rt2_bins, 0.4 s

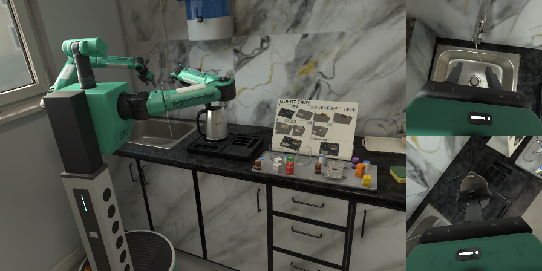R 509 -414 302, 32 -48 -82, -84 -54 -1, 0. L 750 31 333, 58 -1 -81, -22 -96 -14, 56. Base. Camera -1145 -949 804, 87 29 -39, 28 -96 -10

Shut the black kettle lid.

0 147 98 117 128 128 128 254 128 128 128 128 128 128 124 128 128 128
